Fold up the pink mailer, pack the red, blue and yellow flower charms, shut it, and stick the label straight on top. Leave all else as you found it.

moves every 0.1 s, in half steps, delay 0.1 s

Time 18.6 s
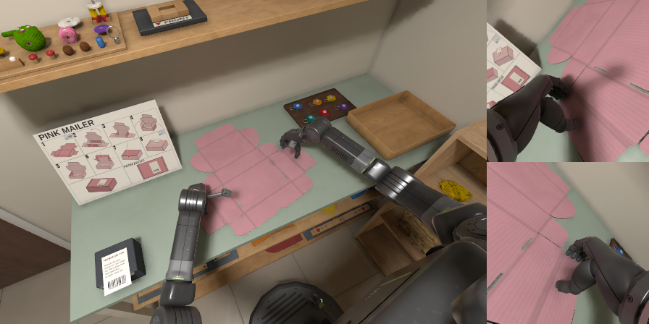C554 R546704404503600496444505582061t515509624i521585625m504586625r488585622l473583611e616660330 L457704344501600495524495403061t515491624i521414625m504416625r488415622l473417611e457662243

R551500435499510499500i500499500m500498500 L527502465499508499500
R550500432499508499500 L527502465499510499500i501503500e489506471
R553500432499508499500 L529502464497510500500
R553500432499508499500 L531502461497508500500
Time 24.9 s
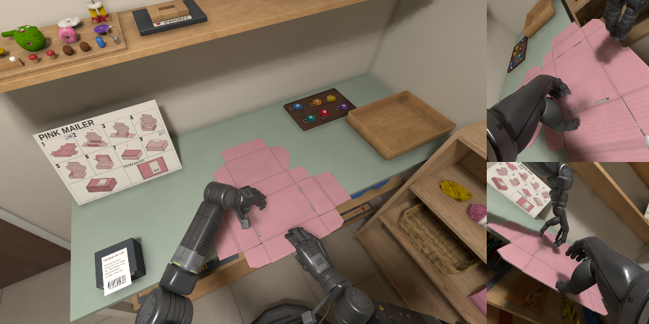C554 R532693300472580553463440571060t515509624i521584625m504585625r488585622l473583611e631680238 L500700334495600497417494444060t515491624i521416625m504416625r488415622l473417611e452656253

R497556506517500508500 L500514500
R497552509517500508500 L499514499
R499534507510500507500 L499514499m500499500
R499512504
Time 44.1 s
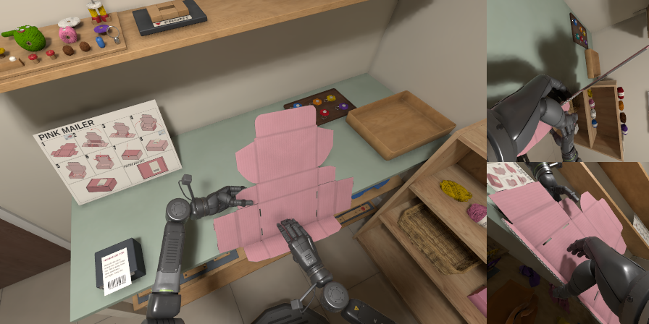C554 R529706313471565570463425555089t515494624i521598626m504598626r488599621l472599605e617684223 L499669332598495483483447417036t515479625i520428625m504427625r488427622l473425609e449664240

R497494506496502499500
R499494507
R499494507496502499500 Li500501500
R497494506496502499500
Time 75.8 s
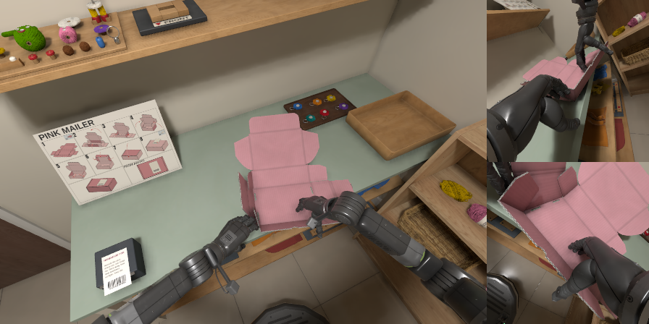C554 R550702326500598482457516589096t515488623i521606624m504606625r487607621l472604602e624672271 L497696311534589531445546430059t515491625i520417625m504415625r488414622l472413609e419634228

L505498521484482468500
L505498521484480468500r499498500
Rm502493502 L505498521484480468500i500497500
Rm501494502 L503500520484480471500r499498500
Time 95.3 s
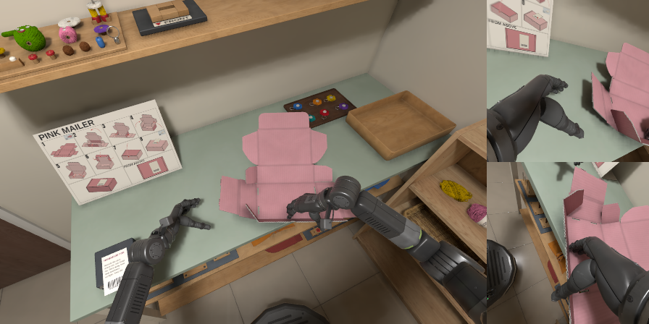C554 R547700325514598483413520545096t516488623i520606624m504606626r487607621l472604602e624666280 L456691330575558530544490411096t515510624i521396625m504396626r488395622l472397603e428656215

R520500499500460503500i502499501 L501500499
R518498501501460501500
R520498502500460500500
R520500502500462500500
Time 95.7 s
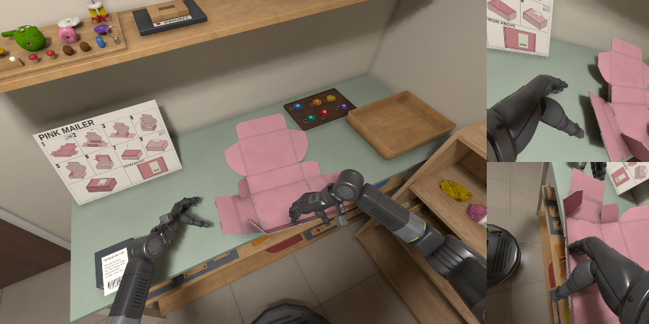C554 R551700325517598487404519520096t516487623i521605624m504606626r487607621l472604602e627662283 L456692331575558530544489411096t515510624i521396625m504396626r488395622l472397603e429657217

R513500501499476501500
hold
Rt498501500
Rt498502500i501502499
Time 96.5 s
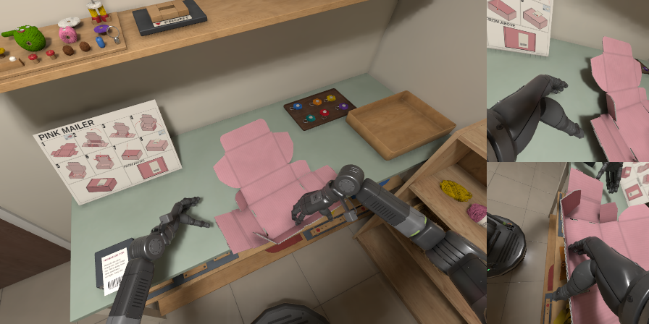C554 R554701326519598490402519502096t515489623i521604625m504606626r487607621l472604602e627661285 L456692331575559530544489411096t515510624i521396625m504396626r488395622l472397603e429657217

hold
R503498497t501499500i500499500
hold
hold
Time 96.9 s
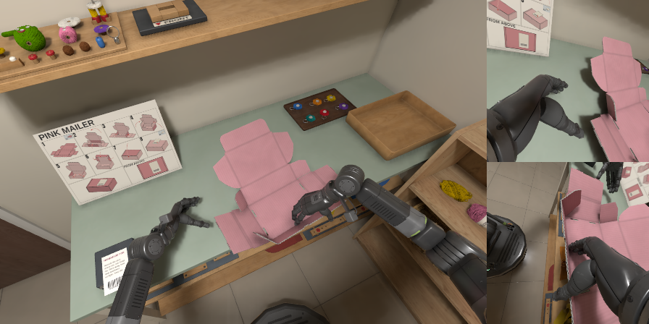C554 R554701326519598489402519502096t514489623i521607624m504606626r487607621l472604602e627661285 L456692331575559530544489411096t515510624i521396625m504396626r488395622l472397603e429657216

L503498497
hold
hold
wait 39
R499494501501514499500
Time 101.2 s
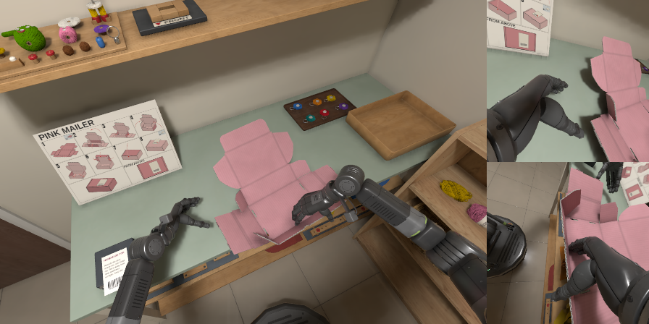C554 R554701326519598489402519502096t515488623i521606624m504606626r487607621l472604602e627661285 L456692331575559530544489411096t515510624i521396625m504396626r488395622l472397603e429657216

R499492504501528499500
R499492504500536500500
R500496503500538500500
R500496503500538500500
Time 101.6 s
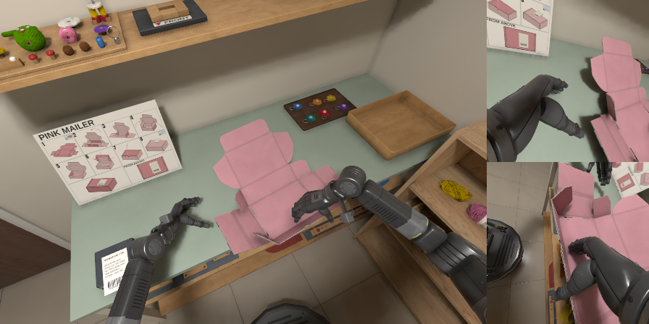C554 R554700327517598486404520521096t515488623i521606624m504606626r487607621l472604602e628662283 L456692331575559530544489411096t515510624i521396625m504396626r488395622l472397603e429657216

R501498501501538499500
R500498503501536499500
R501498501500536500500
R500498503501536501500 L500498497501498501500
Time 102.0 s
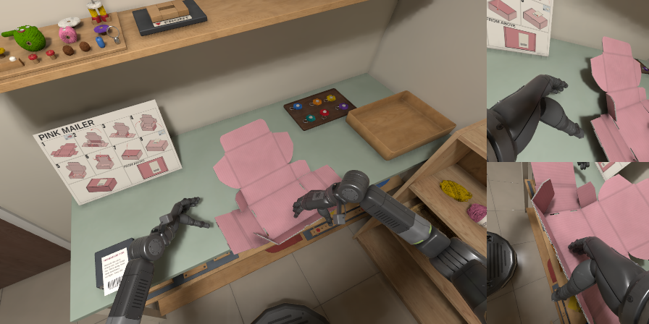C554 R553700327514598483413520545096t515488623i521606624m504606626r487607621l472604602e629664280 L456692331575559530544489411096t515510624i521396625m504396626r488395622l472397603e429657216

R499498504501538499500 L500498494501494501500
R497498506501538499500 L500500489503492503500
R497498506500536500500 L500502486504492501500
R497500506500536500500 L501504484504492501500
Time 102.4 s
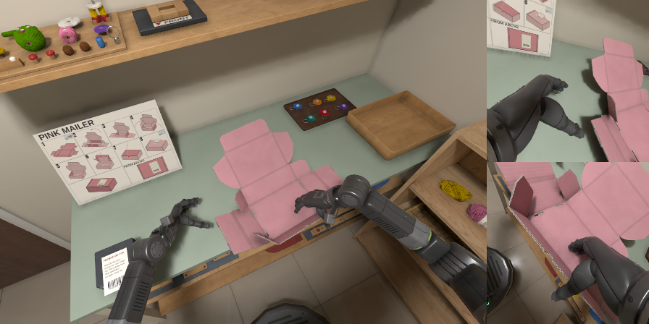C554 R553700328509598481426520564096t515488623i521606624m504606626r487607621l472604602e628665278 L455692330574559533547491412096t515510624i521396625m504396626r488395622l472397603e428657214

R497502506500536500500 L501504484504492501500
R497502506501534499500 L503506489507494501500
R500502503501530499500 L505508494508494500500
R501506501501518499500 L517510502511498497500
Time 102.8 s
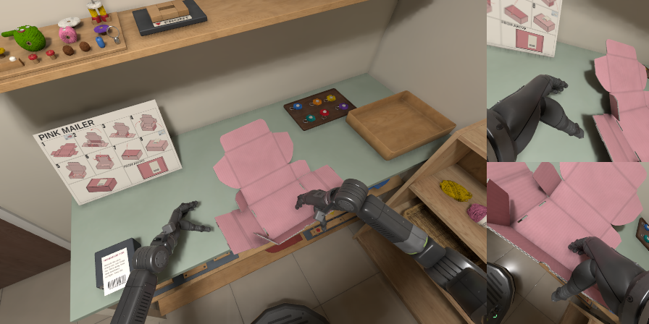C554 R552700330504598479444520581096t515488623i521606624m504606626r487607621l472604602e626668276 L455694328571558539551494414096t515510624i521396625m504396626r488395622l472397603e428658210

R500510500500506500500 L527510512514500494500
R500514500 L533512517514502494500
R501514499 L533510517513500495500e516514515
L522504512507500498500e509506511
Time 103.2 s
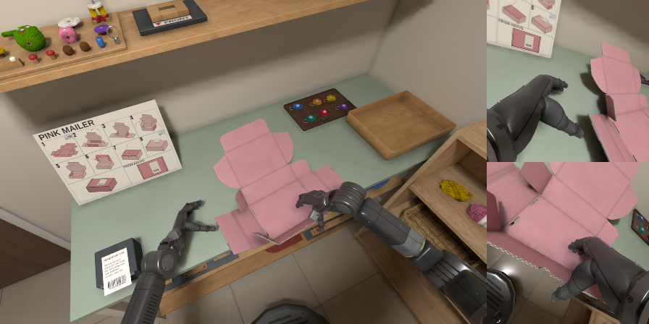C554 R551701330502598480451519585096t515488623i521606624m504605625r487607621l472604602e625669275 L460696330573552544552500414096t515510624i521396625m504396626r488395622l472397603e431662210

L509502505
Rm501503500
hold
hold
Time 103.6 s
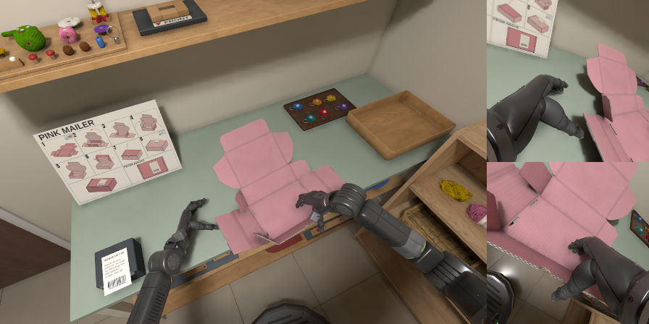C554 R552702330502598481451517585096t515488623i521606624m504605625r487607621l472604602e625669275 L462697331573550546552502415096t515510624i521396625m504396626r488395622l472397603e433662212

Rm501504500
hold
L500500503
Rm500504500
Rm500505500
hold
L501498501
hold
hold
Rm501506500
Rm501506501
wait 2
Rm500507500
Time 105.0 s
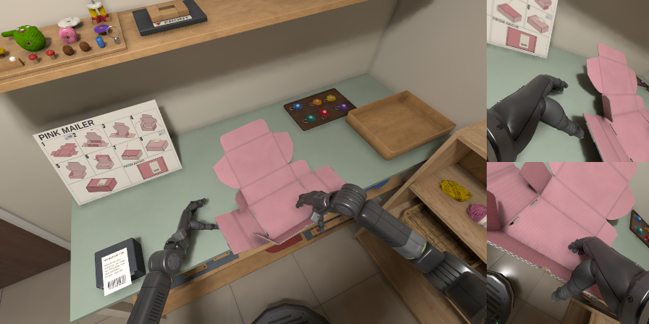C554 R552701330502598482451517586096t515488623i521606624m504605626r487607621l472604602e625669275 L462697331573550546552502415096t515510624i521396625m504396626r488395622l472397603e433662212

hold
hold
Rm501507499
hold
Rm501508498
hold
hold
hold
hold
hold
Rm501508499
hold
hold
hold
hold
Rm500509499
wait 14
Rm501510499
hold
hold
hold
L525500518501502493500
Rm501507499 L549500535501502484500
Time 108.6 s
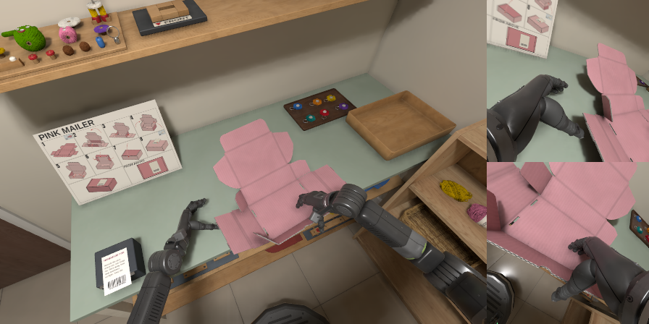C554 R552701330502598481451517586096t515488623i521606624m504608625r487607621l472604602e625669275 L462697331573550546552502415096t515510624i521396625m504396626r488395622l472397603e433662212

L563500544500502483500
L558500541497500486500
Rm500506499 L555500535494498489500
L553496534493498493500
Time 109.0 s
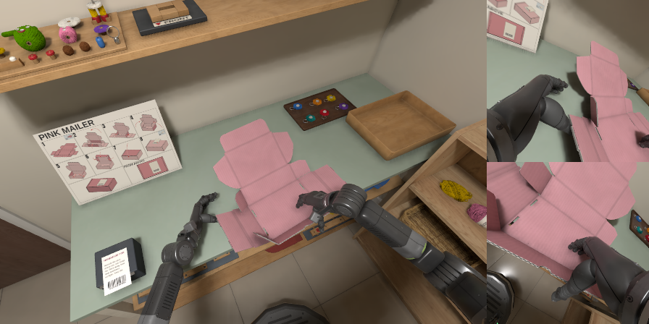C554 R552701330502598481451517586096t515488623i521606624m505608625r487607621l472604602e625669275 L473696338579543545551497414096t515510624i521396625m504396626r488395622l472397603e439666219

L550496531493500499500
L546496530493500502500
L545498528493498502500
Rm500505500 L542498526493496504500
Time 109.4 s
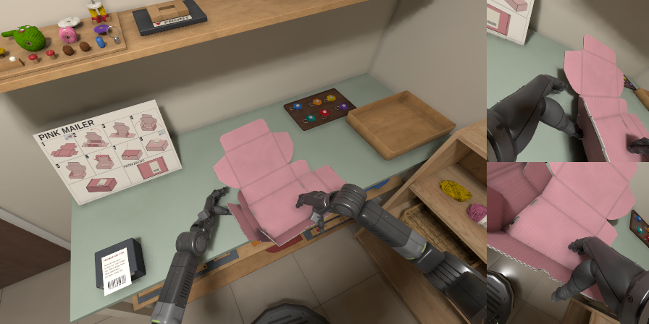C554 R552702330502598481451517586096t515488623i521606624m504608625r487607621l472604602e625669275 L483696344580543543551491414096t514511623i521396625m504396626r488395622l472397603e446669225

L527498515496496504500t502500500
Rm501504500 Lt503500500
Rm501503500 L504500501500498500500
Rm502503500 L504500501
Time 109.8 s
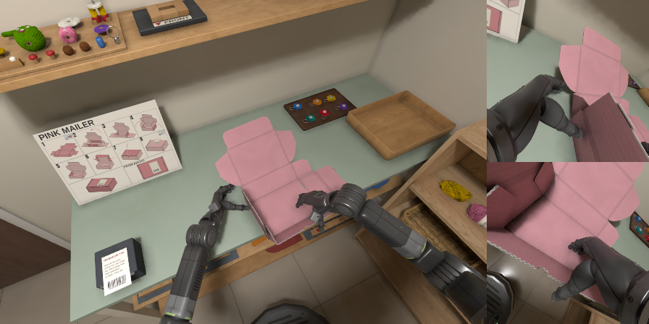C554 R552702330502598482451517586096t515488623i521606624m503609625r487607621l472604602e625669275 L488696347578546543553490416096t514510624i521396625m504396626r488395622l472397603e451671228

Rm502502500 Lt503501500
hold
Lt503501500
Rm502501501
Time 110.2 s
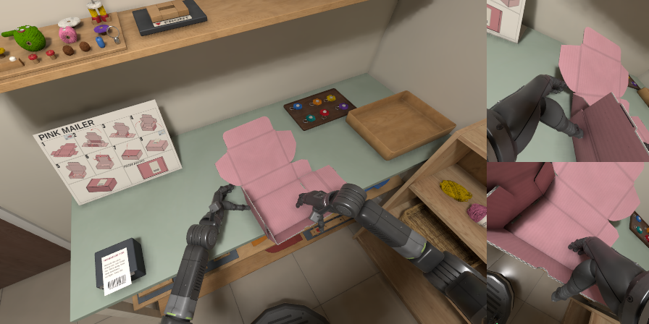C554 R552702330502598482451517586096t515488623i521606624m504608625r487607621l472604602e625669275 L489696348578545543553490416096t514510624i521396625m504396626r488395622l472397603e452672229

Lt504501500
Rm502500501
Rm502500501
hold
Rm502499501
Li501501500
Lt503501499
hold
Rm502498501
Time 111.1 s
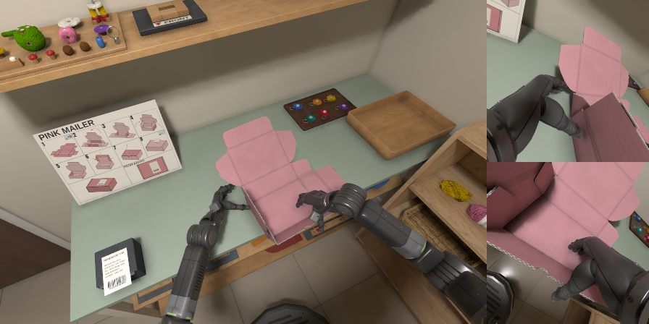C554 R552702330502598482451517586096t515488623i521606624m504608625r487607621l472604602e625669275 L489696348578545543553490416096t515510624i521396625m504396626r488395622l472397603e452672228

Lt505501500
Lt504500500
Li500502501
Rm501497501 Lt505498500i500503501
Lt506496501i500505501
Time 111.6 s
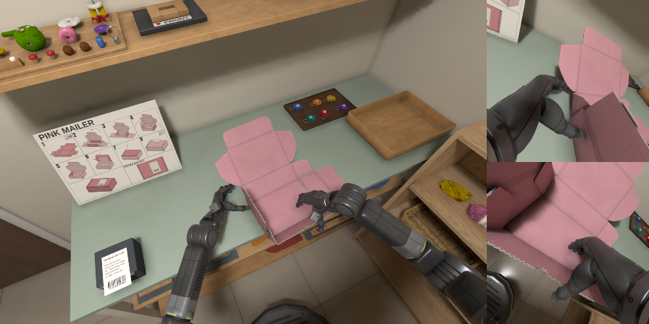C554 R552702331502598482451517586096t515488623i521606624m504608625r487607621l472604602e625669275 L489696348578546543553490416096t515511623i521397625m504396626r488395622l472397603e452672228

Li500505501
Rm501497502
Rm501496502 Li500503501
Lt503498500i500503501
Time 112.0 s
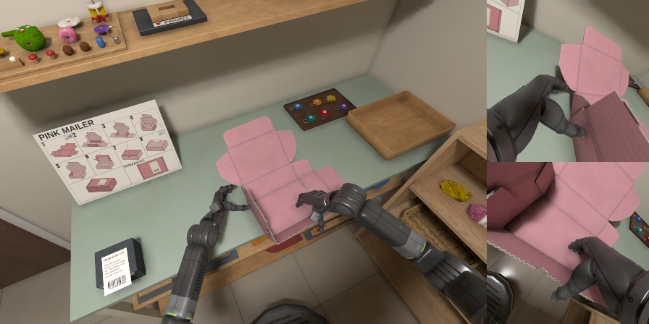C554 R552702331502598482451517586096t515488623i521606624m504608625r487607621l472604602e625669275 L489696348578545543553490416095t518509623i521402626m504396626r488395622l472397603e452672228

Lt502498500
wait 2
Rm502495501 Lt501498500i500498499
Lt500498500
hold
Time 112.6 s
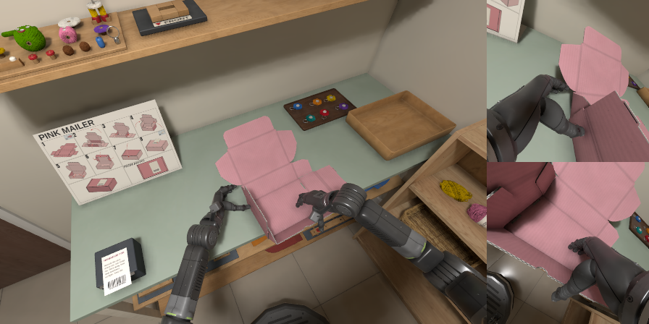C554 R552702331502598482451517586096t515488623i521606624m504608625r487607621l472604602e625669275 L489696348578545543553490416093t518508623i521404627m504396626r488395622l472397603e452672228

Rm502494502
Li500500501
Li500501501
Li501502501
Li501502500
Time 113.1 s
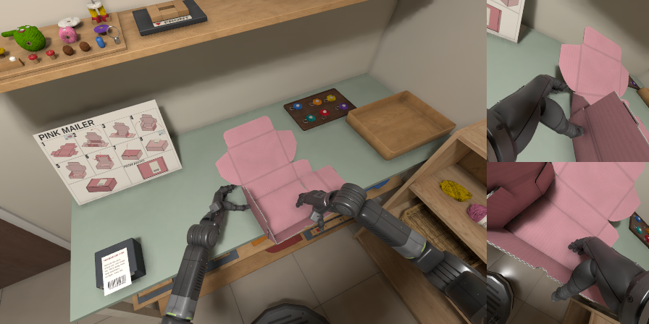C554 R552702331502598482451517586096t515488623i521606624m504607625r487607621l472604602e625669275 L489696348578545543553490416092t517507623i520403627m504396626r488395622l472397603e452672228

Rm501494502 Li501500500
Rm501493502 Li500498499
hold
Li500498499
hold
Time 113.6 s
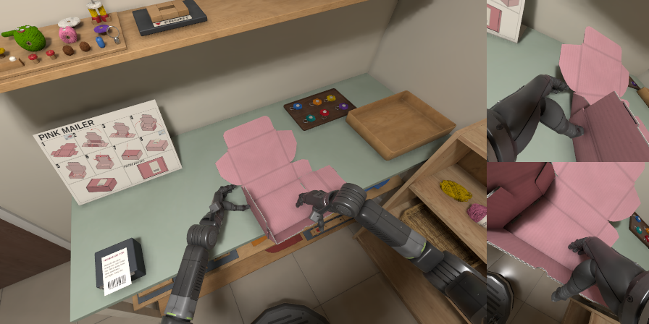C554 R552702331502598482451517586096t515488623i521606624m504607625r487607621l472604602e625669275 L489696348578545543553490416092t517507623i521403626m504396626r488395622l472397603e452672228

Rt500501499 Li501500500
Rt500502500m502493501 Li500502501
Rt500501500 Li500503501
Rt500499500 Li500502501
L501498501500500500500i500499500
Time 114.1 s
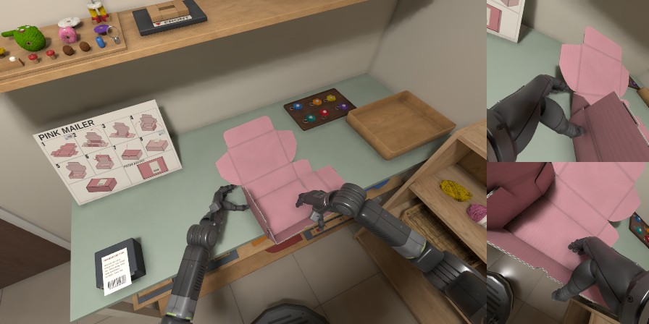C554 R552702331502598482451517586096t515489623i521606624m504606625r487607621l472604602e625669275 L489696348578545543553490416091t517507623i521404627m504396626r488395622l472397603e452672228

Rt500499500 L510500510497512500500i500494499
Rm501494502 L516500521493524502500t501499501i500492498
L519498521494534503500i501493498
L519498512496536504500i501495498
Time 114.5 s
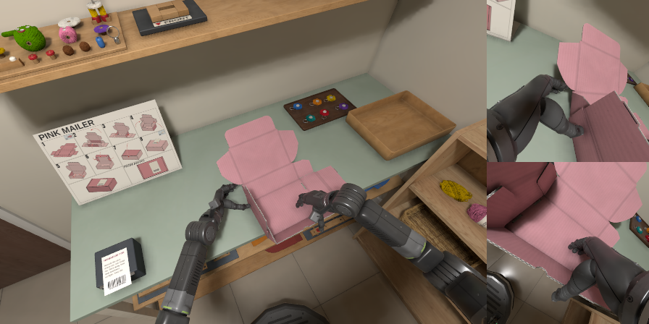C554 R552702330502598482451517586096t515488622i521606624m505604625r487607621l472604602e625669275 L490696349581546536546488412093t517506623i520399626m504396626r488395622l472397603e449668233

Rm501497501 L522496491499528507500t501500500
Rm501498501 L529494472499518507500t501501499e484490496
L530494460496510504500
Rm501499501 L528496455493504502500
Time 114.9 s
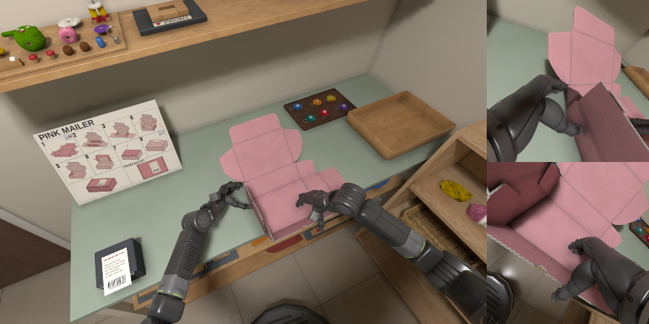C554 R552702331502598482451517586096t515487622i521606624m504603625r487607621l472604602e625669275 L494696348584550519528487405094t516505624i520396625m504396626r488395622l472397603e447663238

Rm501500501 L530496454498502496500t502500500i502498499
Rt500501500m501501501 L530496454507500493500
R499504499m502502501 L526498461510500493500t503500501
R496496504t500502500m502503501 L520498470508500497500
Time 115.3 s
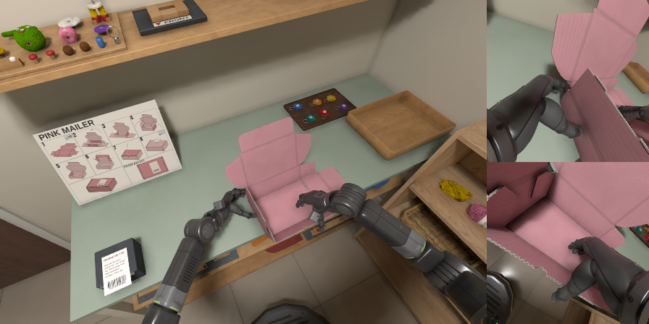C554 R552702330502598481451517586096t515488622i521606624m504602626r487607621l472604602e625669275 L499695338586548518527488404095t516505623i522395624m504396626r488395622l472397603e443665230

R488494519t501503500m502504500 L515498484504500498500
R483496533t501504501m500504500
R478504537m499502499 Lt502499500i500499500
R480514533
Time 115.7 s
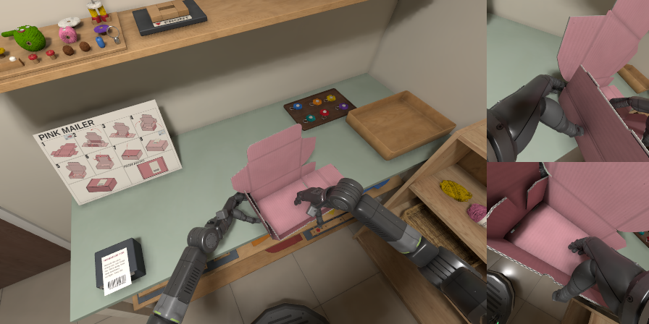C554 R549701335502598479451519585096t515488622i521606624m505606626r487607621l472604602e620668279 L501695336586547519527490404096t516507624i522396625m504396626r488395622l472397603e443666228

R488514522t501504501m499500499
Rm499503499
Rm499507499 Li500502501
Rm499508499 Li500503501
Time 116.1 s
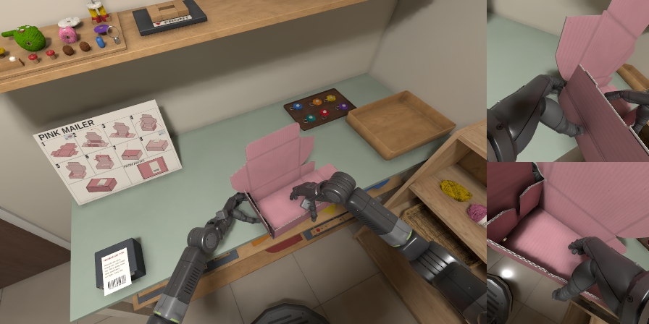C554 R547701339502598480451519585096t516491623i521606624m505600625r487607621l472604602e618668281 L501695336586547519527490404096t517506624i521393624m504396626r488395622l472397603e443666228

Rm499509499 Li500504501
Rm499510499
Li501503501
Rm499510499
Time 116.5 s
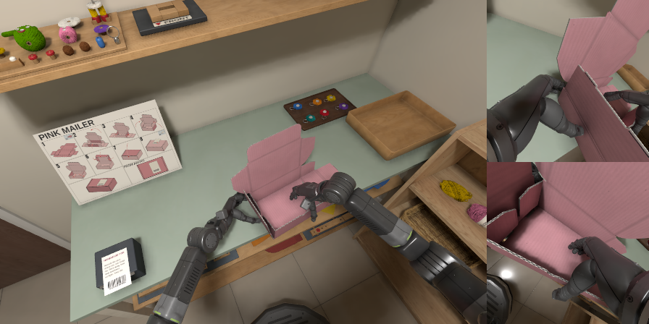C554 R547701339502598480451518585096t516491623i521606624m504602625r487607621l472604602e618668280 L501695336586547519527490404095t517506624i521397625m504396626r488395622l472397603e443666228

Rm499510499
Rm499510499 Li500499500
Rm500510499
hold
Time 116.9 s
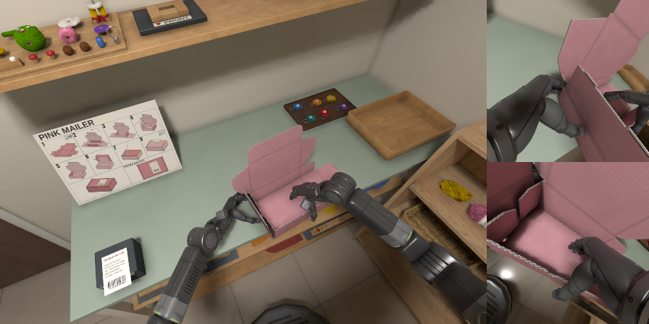C554 R547701339502598480451518585096t516491623i521606624m504606625r487607621l472604602e618668280 L501695336586547519527490404095t517506624i521396625m504396626r488395622l472397603e443666228

hold
Rm500509499
R501510499
Rm500508500 Li501502501
hold
Li501503501
hold
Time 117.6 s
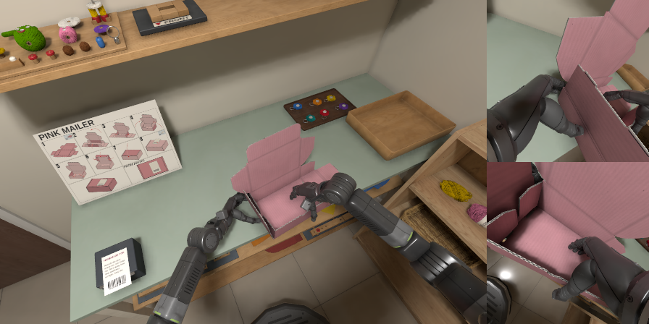C554 R547701339502598481451517585096t516491623i521606624m504607626r487607621l472604602e618668280 L501695335586547519527490404095t517506624i521395624m504396626r488395622l472397603e443666228

Rm500507499
Li500502501
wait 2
Rm500507498
hold
Rm500506498
Rm500506499
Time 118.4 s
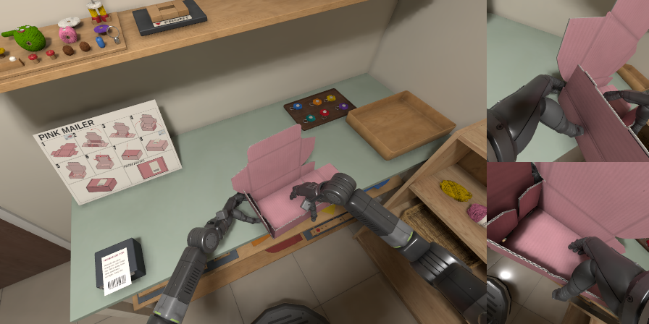C554 R547701339502598481451518585096t516491623i521606624m504607625r487607621l472604602e618668280 L501695336586547519527490404095t517506624i521396625m504396626r488395622l472397603e443666228

hold
hold
Rm500505500
Rt500501501
hold
hold
Rm500504500
Rt500503500 Li501503501
hold
hold
hold
Rm500504500
hold
hold
Rm500503500 Li500502501
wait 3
L513500498497496497500
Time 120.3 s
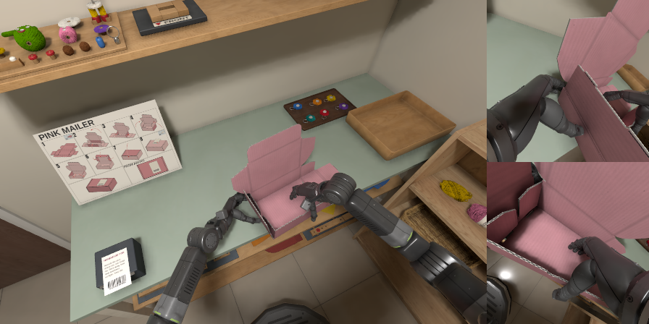C554 R547701339502598481451517585096t515491623i521606624m504607625r487607621l472604602e618668280 L501695336586547519527490404095t517506624i521396625m504396626r488395622l472397603e443666228

L520498499491494495500
Rm501503500 L517492502484496488500
L507486510474498481500
L502480516470500477500
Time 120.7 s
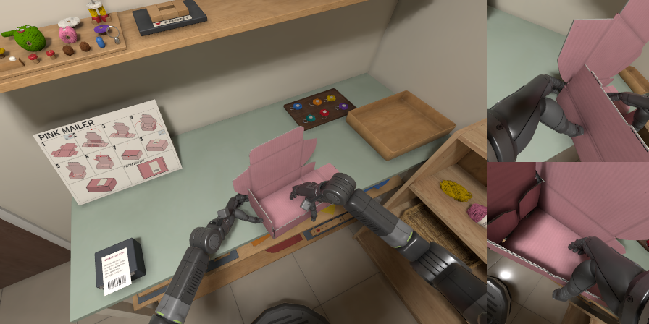C554 R547701339502598481451517585096t515491623i521606624m504607625r487607621l472604602e618668280 L503694336587544519529484406095t517506624i521396625m504396626r488395622l472397603e444667228

Rm501502500 L498476517470502477500
L498478514473496480500
L499484513477488484500
L507490510483478489500i500499500
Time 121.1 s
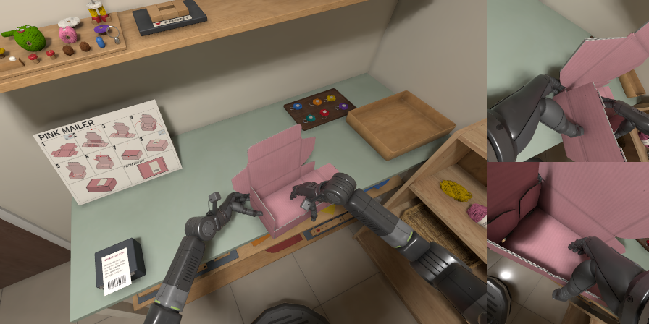C554 R547701339502598481451517585096t515491623i521606624m504607625r487607621l472604602e618668280 L503690338593533512526461412094t517506624i521398625m504396625r488395622l472397603e444664234

L514494508490470496500
Rt501501501 L521500504500464500500i500498499
Rm500502501 L525502499509464505500r500501500e530536471
L530506495516468509500r500502500e546548463
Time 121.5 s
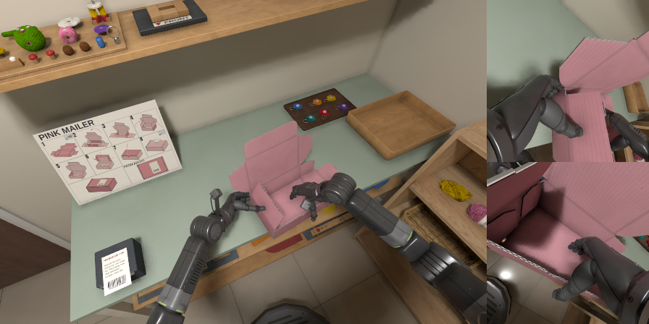C554 R547701339502598481451517585096t515491623i521606624m504607625r487607621l472604602e618668280 L504689340591531527540453421096t515507623i521397625m504396625r488394621l472397603e446666232

Rm501501501 L529510492523474514500
L527516489527480518500m500501500
L522518488526486519500r500504501
L517516491517492514500t496499500i500502501r500504501
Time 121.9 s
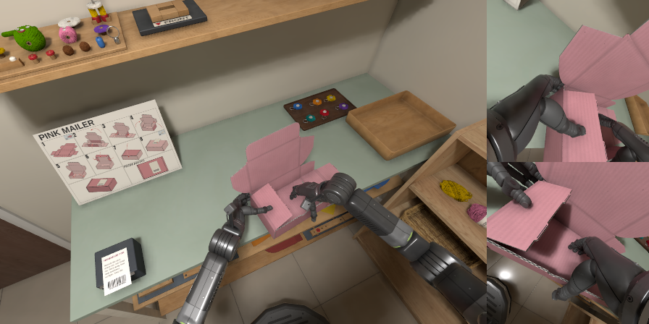C554 R547701339502598481451517585096t516490623i521606624m504607625r487607621l472604602e618668280 L508690339580533550559471424096t522506624i521394624m504395625r488393621l472397603e458677222

Lr500504501
Rm501500500 Lt493500500i500504501r500504501
Lr500504502
Lt492499500i500505501r500504502
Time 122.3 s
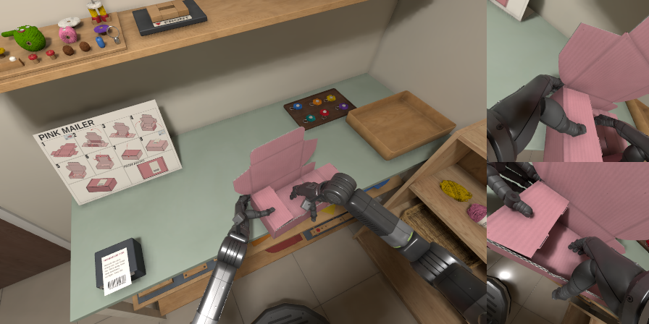C554 R547701339502598481451517585096t516491623i521606624m504607625r487607621l472604602e618668280 L508691339578533554562478424096t523506624i521394624m504396625r488394621l472397603e460679221

Lt491499500
Rm501499501 Lt491499500i499504501r500504501
Lt491499500i499506502
Lt490499499i500507502
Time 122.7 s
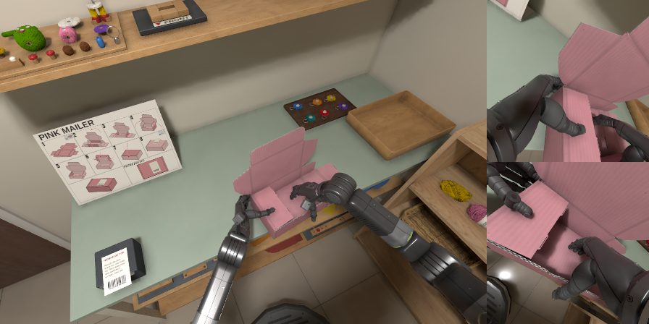C554 R547701339502598481451517585096t516491623i521606624m504607625r487607621l472604602e618668280 L509691339578533554562477425094t521505624i521397624m504396625r488395622l472397603e460679221

Rt500501500 Li500508502r500504501
Rm500499501 Lt490499500
Rt500501500 Lt490499500i500507502r500503500
Rm500498501 Lt490499500i500508502
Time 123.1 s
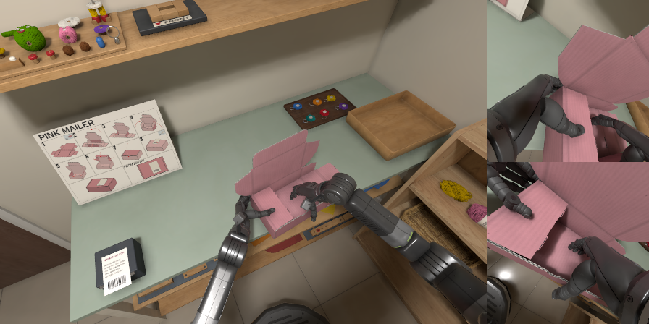C554 R547701339502598481451517585096t516491623i521606624m504607625r487607621l472604602e618668280 L509691339578533554562477425092t519505623i521401626m504396625r488396622l472397603e461679221

Rt500501500
Lt490499499
Lt490499499r500501500
hold
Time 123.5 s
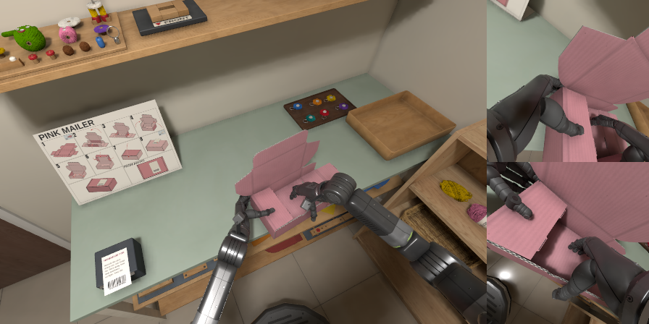C554 R547701339502598481451517585096t516492623i521606624m504607625r487607621l472604602e618668280 L509691339578533554562477425092t517506624i521402626m504396625r488397622l472397603e461679221

Lt490499499i500508502
Lr500500501
Lt490499499
Rm501498501 Li500508501r500499500
Lt490498499
Li500507501r500499499
hold
